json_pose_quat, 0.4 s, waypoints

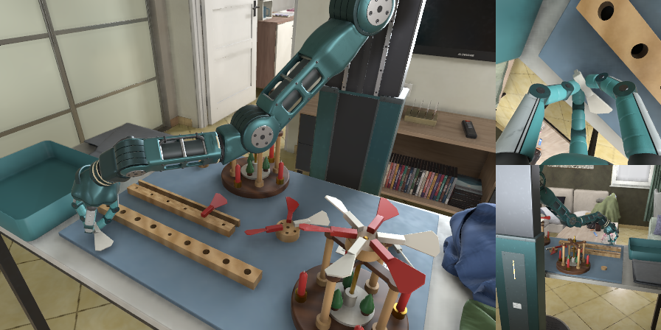R 541 -434 47, 18 -28 -94, -17 94 -31, 4, tips 0 -6 150, 17 10 153, -5 3 151. Base. Camera 857 177 566, -74 -43 -52, -51 86 1
{"arm": {"position": [0.541, -0.434, 0.047], "rotation": [0.078, -0.099, 0.981, -0.150], "gripper": 0.004, "thumb": [0.000, -0.006, 0.150], "index": [0.017, 0.010, 0.153], "middle": [-0.005, 0.003, 0.151]}, "base": [0.000, 0.000, 0.000]}

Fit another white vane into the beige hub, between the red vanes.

{"arm": {"position": [0.541, -0.434, 0.056], "gripper": 0.039, "thumb": [0.000, 0.021, 0.130], "index": [-0.024, -0.014, 0.117], "middle": [0.029, -0.017, 0.116]}}
